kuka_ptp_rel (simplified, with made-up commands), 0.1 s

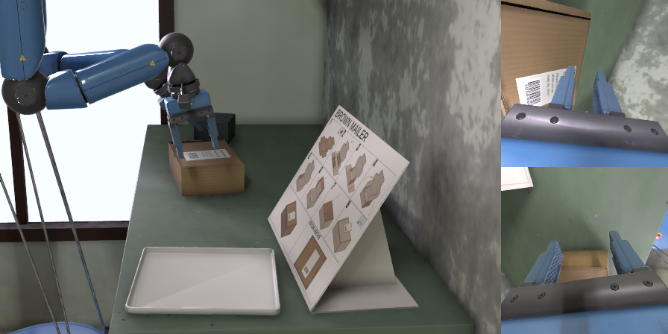R joints -1 -7 118 0 -99 -89, 428 -209 156, 21 0 -98, -98 0 -21, 70. L joints -31 -9 107 -25 -61 -54, 493 61 149, 70 0 -71, 71 0 70, 29. Torso joints 777. Base. Camera 160 -1714 593, 24 92 -30, 97 -25 2

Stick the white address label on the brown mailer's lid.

R: PTP_REL {A1 -0.03, A2 -0.05, A3 0.08, A4 -0.01, A5 -0.01, A6 0.02}
L: PTP_REL {A1 1.76, A2 -2.48, A3 3.53, A4 1.29, A5 -0.15, A6 -2.34}
L: GRIP(59.9)
